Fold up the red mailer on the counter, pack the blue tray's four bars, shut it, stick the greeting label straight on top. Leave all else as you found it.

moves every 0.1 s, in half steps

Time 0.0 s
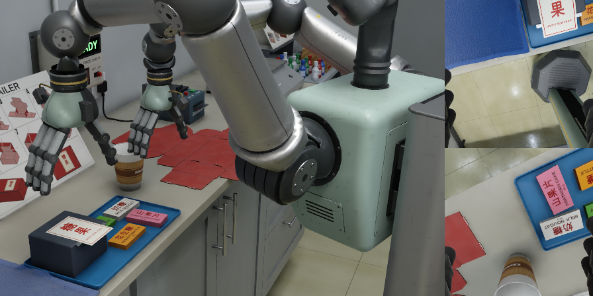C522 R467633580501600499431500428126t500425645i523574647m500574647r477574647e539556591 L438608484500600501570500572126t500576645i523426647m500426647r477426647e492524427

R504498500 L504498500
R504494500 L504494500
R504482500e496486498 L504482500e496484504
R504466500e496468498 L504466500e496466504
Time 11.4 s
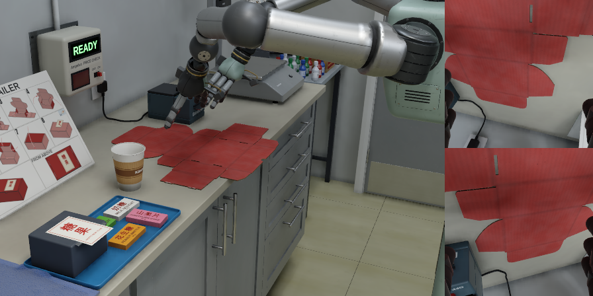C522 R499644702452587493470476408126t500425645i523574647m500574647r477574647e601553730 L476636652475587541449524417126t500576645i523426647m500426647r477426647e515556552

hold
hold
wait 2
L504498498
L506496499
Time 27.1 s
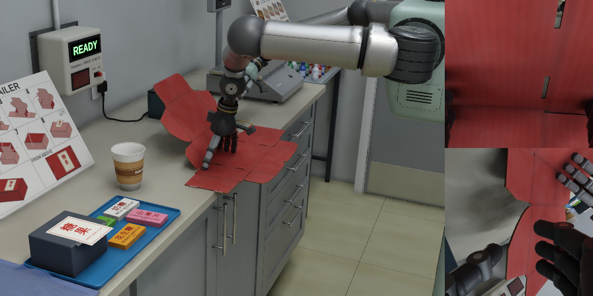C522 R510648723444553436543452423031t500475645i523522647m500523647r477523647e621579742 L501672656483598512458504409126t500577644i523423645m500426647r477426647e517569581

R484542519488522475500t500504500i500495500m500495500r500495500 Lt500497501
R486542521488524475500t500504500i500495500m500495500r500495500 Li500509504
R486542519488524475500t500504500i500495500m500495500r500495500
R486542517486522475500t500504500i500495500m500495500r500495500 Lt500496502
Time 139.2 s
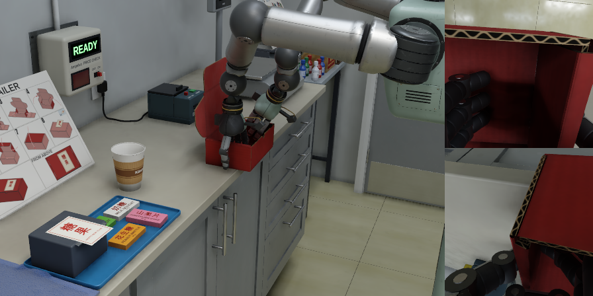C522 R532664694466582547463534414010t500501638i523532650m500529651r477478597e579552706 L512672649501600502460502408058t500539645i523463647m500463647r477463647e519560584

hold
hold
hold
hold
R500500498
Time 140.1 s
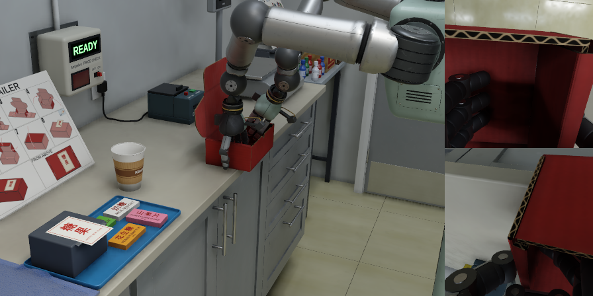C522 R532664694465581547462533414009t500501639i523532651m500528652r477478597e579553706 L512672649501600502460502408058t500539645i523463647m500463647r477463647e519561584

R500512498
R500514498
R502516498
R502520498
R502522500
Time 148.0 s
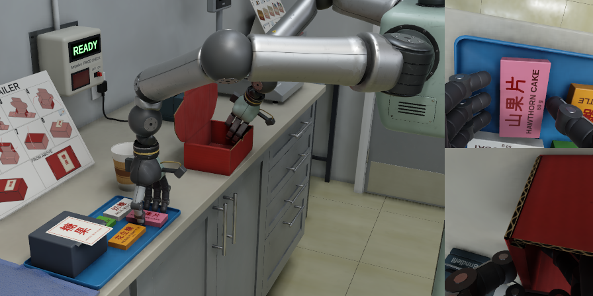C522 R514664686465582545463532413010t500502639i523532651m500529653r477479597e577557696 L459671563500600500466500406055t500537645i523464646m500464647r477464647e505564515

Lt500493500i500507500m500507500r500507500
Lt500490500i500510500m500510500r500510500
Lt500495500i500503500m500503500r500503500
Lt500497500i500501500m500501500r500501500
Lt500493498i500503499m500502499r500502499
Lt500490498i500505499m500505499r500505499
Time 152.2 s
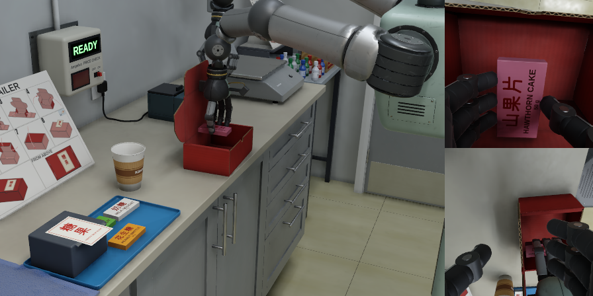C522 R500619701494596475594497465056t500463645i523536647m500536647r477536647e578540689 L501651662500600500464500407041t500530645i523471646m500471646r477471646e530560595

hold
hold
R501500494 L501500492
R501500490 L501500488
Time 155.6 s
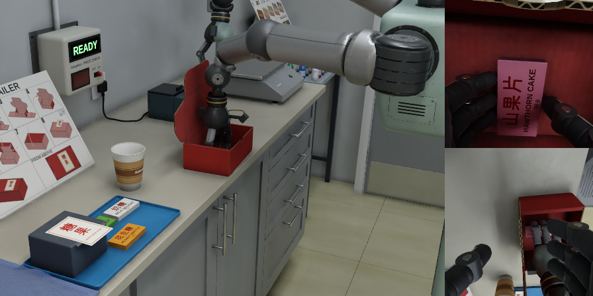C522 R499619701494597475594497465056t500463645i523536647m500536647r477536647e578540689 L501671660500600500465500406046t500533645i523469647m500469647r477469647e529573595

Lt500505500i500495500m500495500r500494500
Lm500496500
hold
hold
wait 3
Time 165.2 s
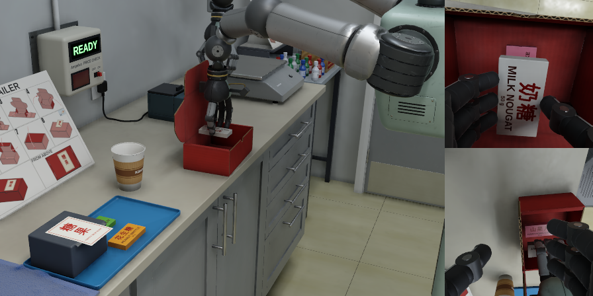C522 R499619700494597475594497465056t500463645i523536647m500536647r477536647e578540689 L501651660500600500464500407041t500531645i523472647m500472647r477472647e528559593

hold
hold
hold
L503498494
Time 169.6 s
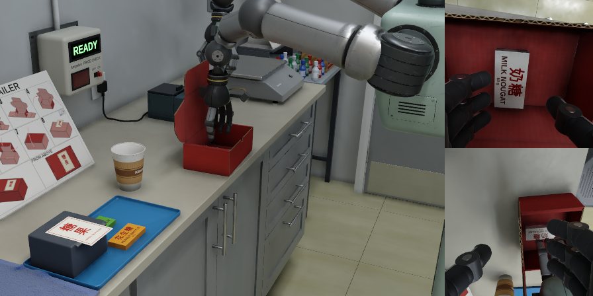C522 R500619701493596475594497465056t500463645i523536647m500536647r477536647e578540689 L501652655499600501464500407055t500537645i523464647m500464647r477464647e524558588

L487460404
L481476386498504498500
L475484377498512498500e456470395
L469490379498524498500e467470399
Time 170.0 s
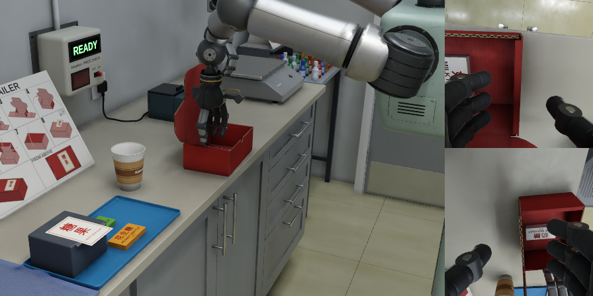C522 R499620700494597475594497465056t500463645i523536647m500536647r477536647e578540689 L495647631500600500458500409055t500537645i523464647m500464647r477464647e512550565

L461492382498536498500
L455496385498546498500
L449500385500552498500
L444502386500556498500
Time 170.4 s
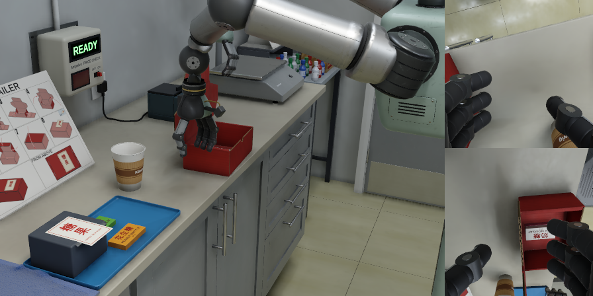C522 R499619701494597475593497465056t500463645i523536647m500536647r477536647e578540689 L484647606500600501429500430055t500537645i523464647m500464647r477464647e508545543

L444502386500558500500e493504421
L446502387498558500500e497508425
L446502388498558500500e501512428
L446500390500558500500e502514434
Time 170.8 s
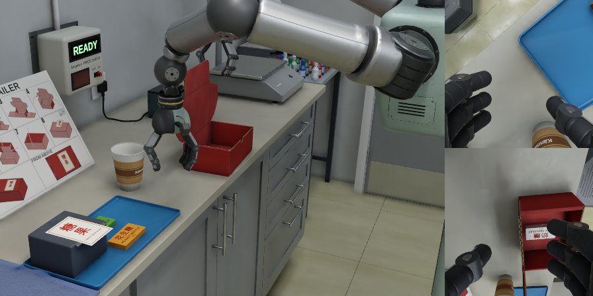C522 R499619700494597475594497465056t500463645i523536647m500536647r477536647e578540689 L472647584500600500407500462055t500537645i523464647m500464647r477464647e507546524

L446502388500558498500e504518438
L446502388498558498500e505520448
L448502389498558500500e506520454
L448502393500558500500e506518462
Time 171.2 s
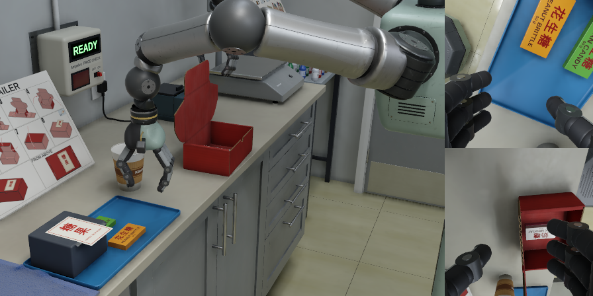C522 R499619700494597475594497465056t500463645i523536647m500536647r477536647e578540689 L457648556500600500401500511055t500537645i523464647m500464647r477464647e509549510

L448504393500556500500e505520468
L460520416500544500500e500524484
L477548448500528502500e492540495
L492550481500514502500e489542505
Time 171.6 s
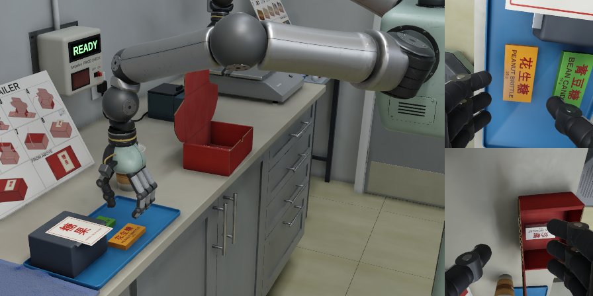C522 R499619700494597475593497465056t500463645i523536647m500536647r477536647e578540689 L449656540500600500408500538055t500537645i523464647m500464647r477464647e509555504

L500526496
hold
hold
hold
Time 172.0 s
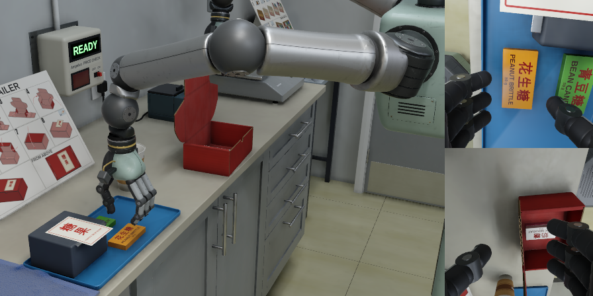C522 R499619700494597475594497465056t500463645i523536647m500536647r477536647e578540689 L449658540500600500408500539055t500537645i523464647m500464647r477464647e509558503

hold
hold
L504498504
L503496506
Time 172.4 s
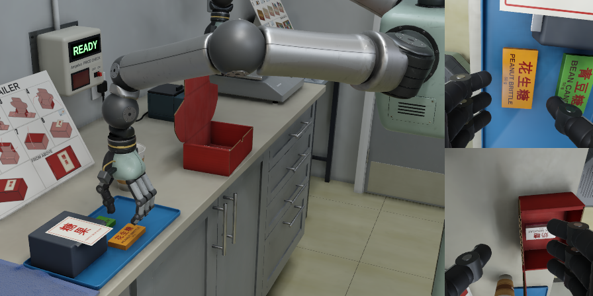C522 R499619700494597475594497465056t500463645i523536647m500536647r477536647e578540689 L449658541500600500408500539055t500537645i523464647m500464647r477464647e509558503

hold
hold
hold
L504522498
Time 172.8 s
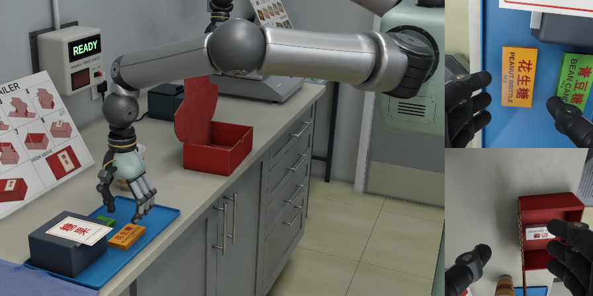C522 R499619700494597475594497465056t500463645i523536647m500536647r477536647e578540689 L449658541500600501408500539055t500537645i523464647m500464647r477464647e509558504

L502544498
L502548498e491540511
L502540500e493536509
L504534498e495526510
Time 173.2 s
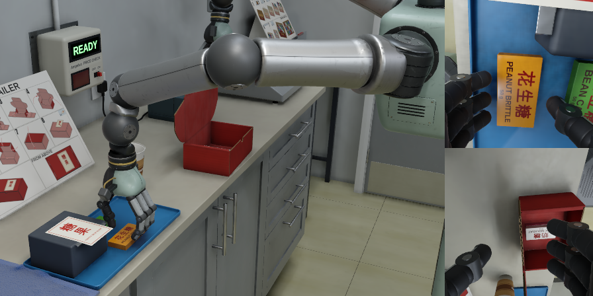C522 R499620700494597475594497465056t500463645i523536647m500536647r477536647e578540689 L449668540500600500408500539055t500537645i523464647m500464647r477464647e508564504

L504524500
hold
L504500500
hold
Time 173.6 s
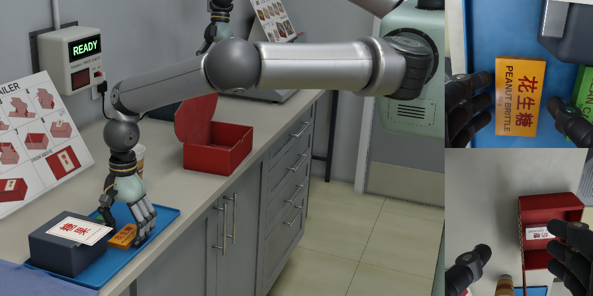C522 R499619700494597475594497465056t500463645i523536647m500536647r477536647e578541688 L449671540500600500408500539055t500537645i523464647m500464647r477464647e507566505

hold
Lt500498500i500502500m500502500r500502500
Lt500494500i500506500m500505500r500506500
Lt500491500i500509500m500509500r500509500
Lt500489500i500511500m500511500r500511500
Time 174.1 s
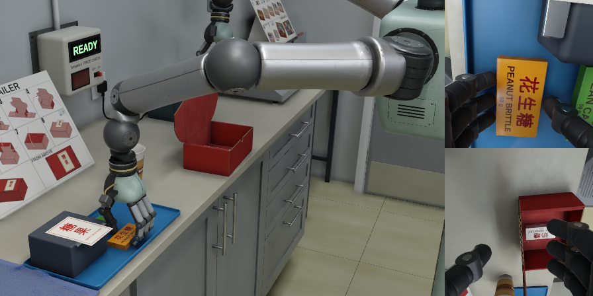C522 R499619700494597475594497465056t500463645i523536647m500536647r477536647e578541688 L449671540500600500408500539044t500532645i523471647m500470647r477470647e507566505

Lt500494500i500506500m500505500r500506500
Lt500497499i500501499m500501499r500501499
Lt500492498i500502499m500502499r500503499
Lt500488496i500505498m500505498r500505498
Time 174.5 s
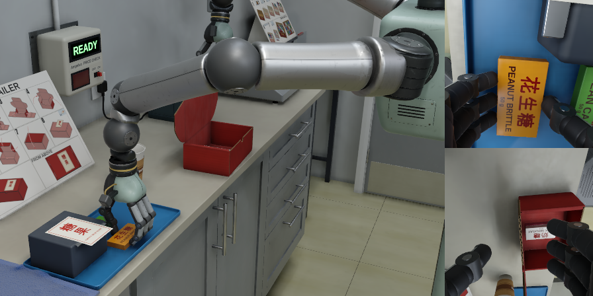C522 R499619700494597475594497465056t500463645i523536647m500536647r477536647e578541688 L449671540500600500408500539042t500531645i523471647m500471647r477471647e507566505

Lt500487497i500506499r500506499
Lt500488497i500507499m500506499r500507499
Lr500507498
hold
Li500507498
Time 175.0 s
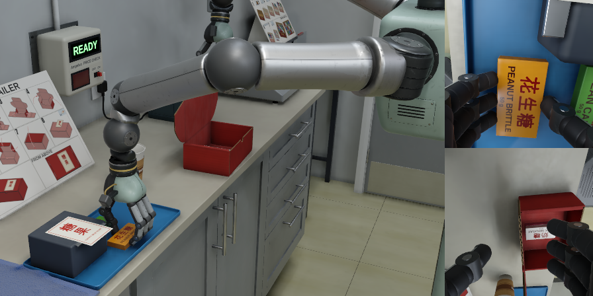C522 R499619700494597475594497465056t500463645i523536647m500536647r477536647e578541688 L449671540500600500408500539041t500531645i523472647m500471647r477472647e507566505

L502492502
L502466502
L504436502
L506414501498498500500
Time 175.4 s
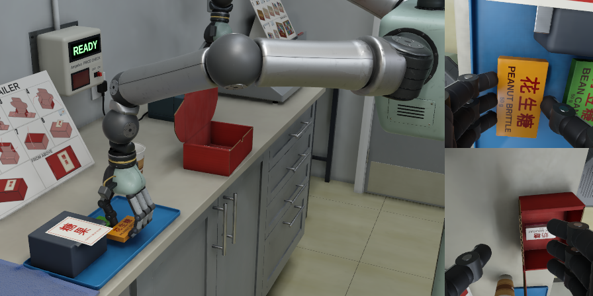C522 R499619700494597475594497465056t500463645i523536647m500536647r477536647e578541688 L449664541500600501408500539041t500531645i523472647m500471647r477472647e508563503

L510406505498496500500
L518418526500486500500
L528442547500472500500
L539468572498456500500
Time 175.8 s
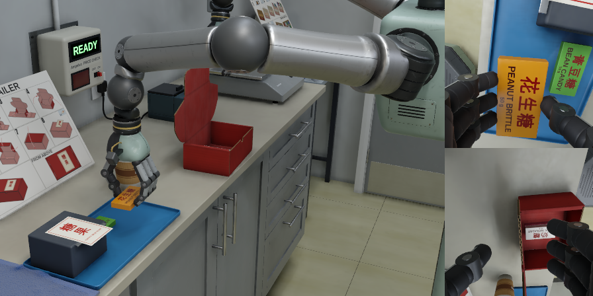C522 R499619700494597475593497465056t500463645i523536647m500536647r477536647e578541688 L452647546499600500404499528041t500531645i523472647m500471647r477472647e510556502

L550486591498444500500e488490541
L557496598500440500500e487484549
L557494598500440500500e489482551
L557496596500438500500e488486559
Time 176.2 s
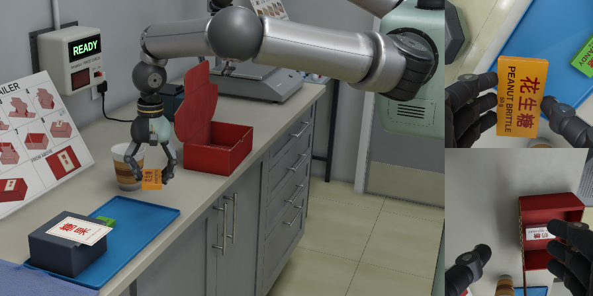C522 R499619700494597475594497465056t500463645i523536647m500536647r477536647e578541688 L464646566500600500401500485041t500531645i523472647m500471647r477472647e508552511

L555496598500438502500e488494563
L555496598500438502500e492488568
L555498598502438500500e491496573
L555496598502440500500e495496578
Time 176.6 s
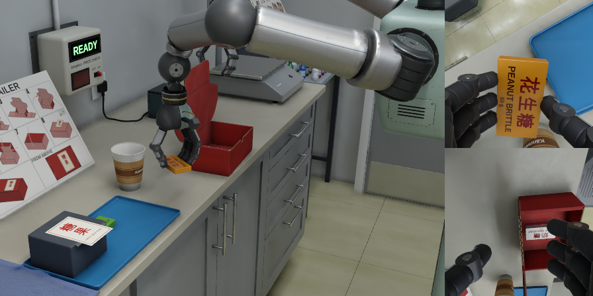C522 R499619700494597475594497465056t500463645i523536647m500536647r477536647e578541688 L474645585500600499416499446041t500531645i523472647m500471647r477472647e506550524

L557496600500440502500e500490584
L555496602500444502500e502498591
L551498603502450500500e507498595
L544498607502460500500e515498602
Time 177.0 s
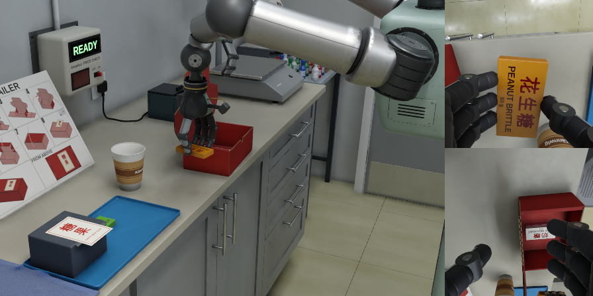C522 R499619700494597475594497465056t500463645i523536647m500536647r477536647e578541688 L488645611500600500450500413041t500531645i523472647m500471647r477472647e507548543

L538498610502470502500e520508606
L535500616500482502500e528520613
L533500620500492500500e539522618
L529500619502496500500e553522623
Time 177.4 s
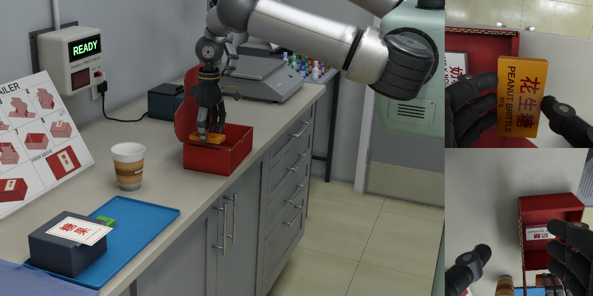C522 R499619701494597475594497465056t500463645i523536647m500536647r477536647e578541688 L495646633500600499463499407041t500531645i523472647m500471647r477472647e513551568

L527506617e565530625
L525518601
L519528576
L510522539
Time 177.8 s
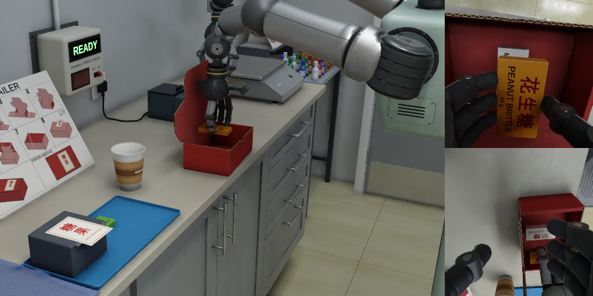C522 R500619701493597475594497465056t500463645i523536647m500536647r477536647e578541689 L501650659501600499465500406041t500531645i523472647m500471647r477472647e527558591

L501506508
hold
hold
hold
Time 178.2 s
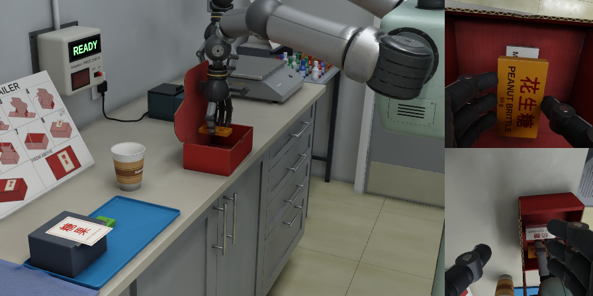C522 R499619700494597475594497465056t500463645i523536647m500536647r477536647e578541688 L501651660500600500465500406041t500531645i523472647m500471647r477472647e529560593

hold
L504500496
L503500492
hold
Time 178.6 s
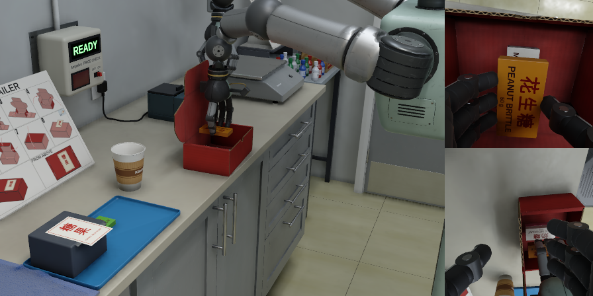C522 R499620701494596475593497465056t500463645i523536647m500536647r477536647e578541688 L501651661500600500464500407041t500531645i523472647m500471647r477472647e528560593

hold
hold
hold
L502524496
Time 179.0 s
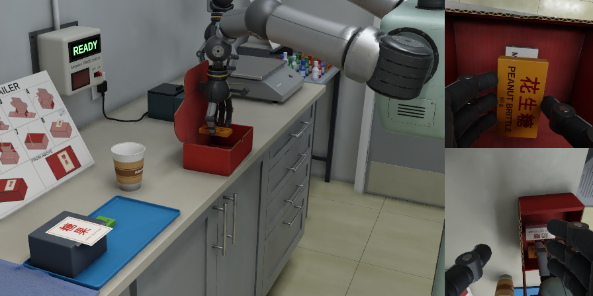C522 R499619701494597475594497465056t500463645i523536647m500536647r477536647e578541688 L501651660500600500465500406041t500531645i523472647m500471647r477472647e528560592

L503550494
L505554494
L503542494
L502528496
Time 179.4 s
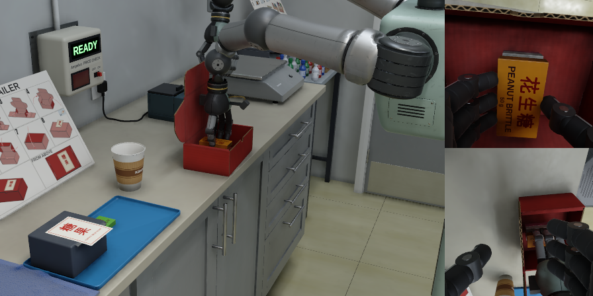C522 R499620701494597475594497465056t500463645i523536647m500536647r477536647e578541688 L501662660500600500465500406041t500531645i523472647m500471647r477472647e528566593

L504518496
L502506496
hold
hold
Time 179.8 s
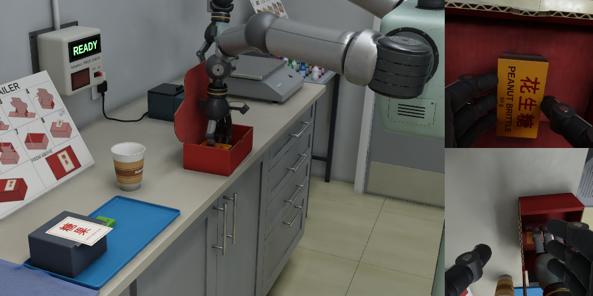C522 R499619701494597475594497465056t500463645i523536647m500536647r477536647e578541688 L501665660500600500465500406041t500531645i523472647m500471647r477472647e528568594

hold
L503498494
Lt500491498i500505499m500505499r500505499
Lt500497500i500502500m500502500r500502500
Lt500501500i500499500m500499500r500499500
hold
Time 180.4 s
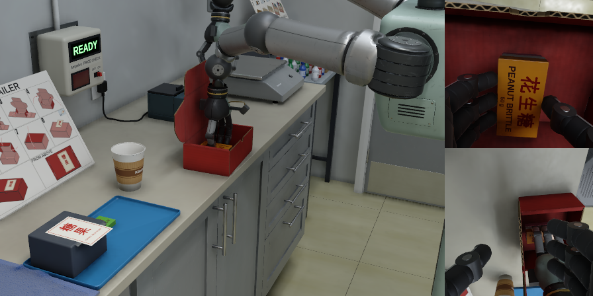C522 R499619701494597475594497465056t500463645i523536647m500536647r477536647e578541688 L501665660500600500465500406043t500532645i523471647m500471647r477471647e528568594

Li500499500m500499500r500499500
Lt500501500i500499500m500499500r500499500
Lt500503500i500497500m500497500r500497500
Lt500506500i500494500m500494500r500494500
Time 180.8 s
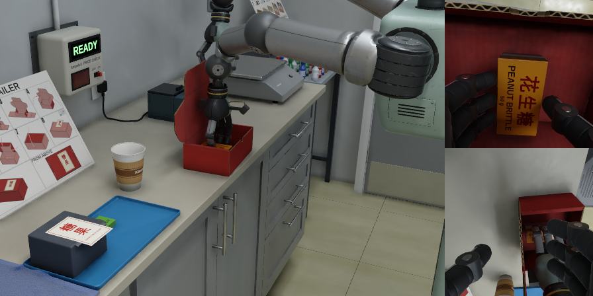C522 R499619701494597475594497465056t500463645i523536647m500536647r477536647e578541688 L501665660500600500465500406048t500534645i523469647m500468647r477468647e528568594

Lt500505500
hold
hold
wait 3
L503492494
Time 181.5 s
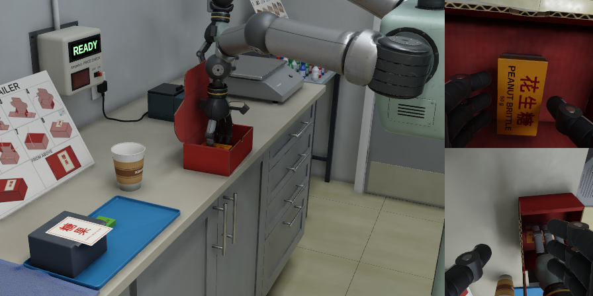C522 R499619701494597475594497465056t500463645i523536647m500536647r477536647e578541688 L501664660500600500465500406056t500538645i523464647m500464647r477464647e528568594

L503460492
L503430486
L500428460
L495446429e454448431
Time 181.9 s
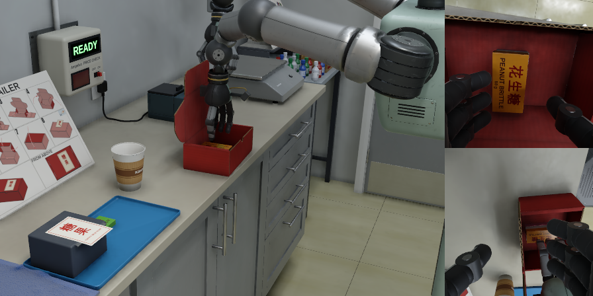C522 R500619701493596475594497465056t500463645i523536647m500536647r477536647e578541688 L501652655500600500465500406056t500538645i523464647m500464647r477464647e524560588

L485464402
L479478384500504498500
L471486381500514498500
L460490386498524498500
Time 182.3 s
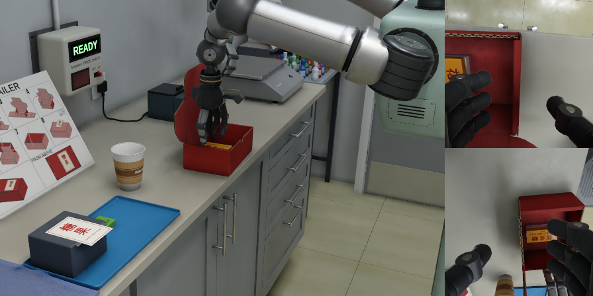C522 R499619700494597475594497465056t500463645i523536647m500536647r477536647e578541688 L496647634500600501460501408056t500538645i523464647m500464647r477464647e511552564

L446492390498536498500e479478420
L435498396498546500500
L429500399498552500500
L427502401498554498500
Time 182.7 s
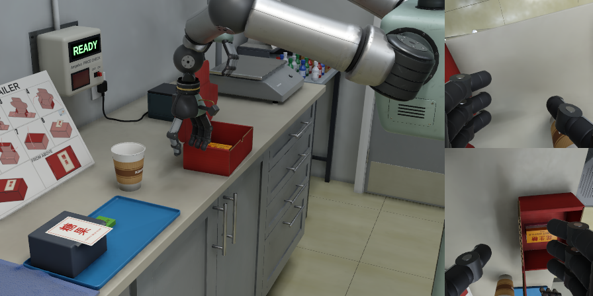C522 R499619701494597475594497465056t500463645i523536647m500536647r477536647e578541688 L479647608500600500429500430056t500538645i523464647m500464647r477464647e508547546

L425500401500556498500
L425500403500556500500e495506449
L425500403500556500500e492520453
L427502401500556500500e493520463
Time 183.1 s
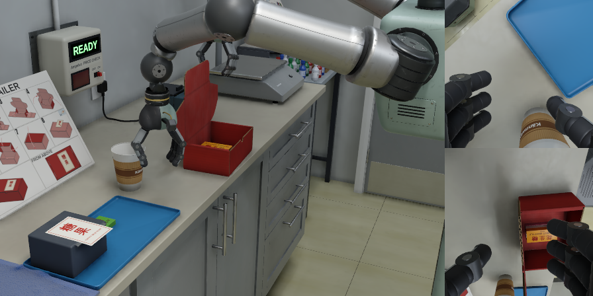C522 R499619700494597475594497465056t500463645i523536647m500536647r477536647e578541688 L462647587500600500406500466056t500538645i523464647m500464647r477464647e506548532

L427502401500556500500e495520471
L425500403500556500500e496520484
L427500403498556500500e494526495
L427500405500556500500e491534507
